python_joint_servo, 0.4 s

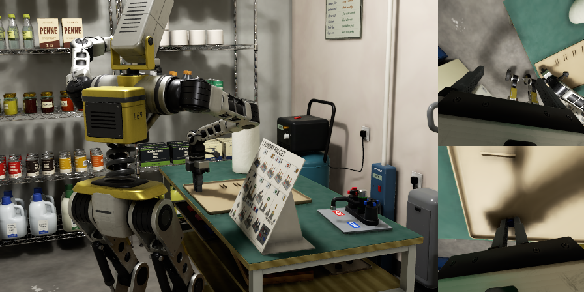R joints 72 14 -105 84 -107 69 105, 413 -23 17, 0 0 -100, -50 -87 0, 15. L joints 127 37 -115 71 -63 98 -149, 511 264 410, 0 0 -100, 2 -100 0, 110. Torso joints 390. Base. Camera -1357 -988 581, 88 43 -19, 44 -90 -2
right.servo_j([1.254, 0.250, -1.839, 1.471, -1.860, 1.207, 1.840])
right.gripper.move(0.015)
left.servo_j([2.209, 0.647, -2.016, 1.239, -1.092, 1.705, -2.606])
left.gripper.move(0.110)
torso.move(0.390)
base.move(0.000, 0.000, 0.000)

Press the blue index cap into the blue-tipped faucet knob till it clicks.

right.servo_j([1.290, 0.281, -1.820, 1.528, -1.840, 1.240, 1.850])
right.gripper.move(0.000)
